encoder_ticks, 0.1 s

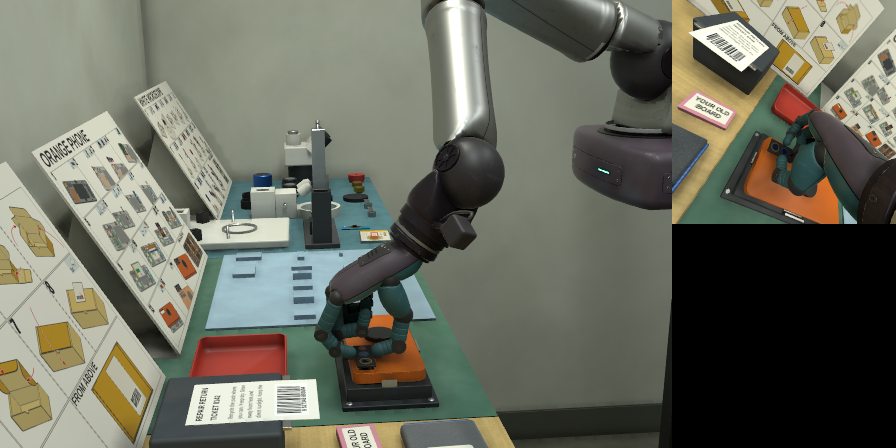R joints -12 66 45 92 72 -55 -64, 523 344 38, 2 0 -100, 100 -2 2, 8, tips 18 30 107, 18 61 108, 7 43 69, -10 41 62, -22 40 56. Torso joints 720. Base. Camera 589 1148 406, -5 -97 -25, -100 6 -2
1906,2803,2560,3100,2862,1418,1316,8,18,30,107,18,61,108,7,43,69,-10,41,62,-22,40,56,720,0,0,2048

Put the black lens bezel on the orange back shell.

1904,2807,2557,3098,2858,1419,1320,5,17,31,106,19,59,107,7,43,70,-10,41,62,-21,40,56,720,0,0,2048
